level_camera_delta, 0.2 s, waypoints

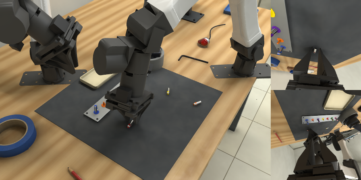R -148 390 518, 65 76 4, 19 -22 96, 18. L -1 517 468, -16 94 -30, 89 0 -46, 22. Camera 530, 1 67 75, 100 -1 0

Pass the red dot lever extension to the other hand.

R500500500 L500500500500500500485
